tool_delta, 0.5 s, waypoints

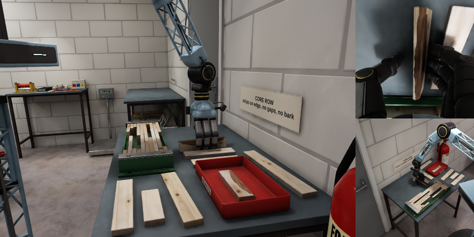R 91 309 899, 0 100 -2, 19 -2 -98, 51, tips 0 -38 176, 30 36 178, 0 36 178, -30 36 178. Camera 336, -1 22 97, 100 3 0

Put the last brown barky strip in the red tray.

R499496505502500500501t500499501i500500500m500499500r500500500
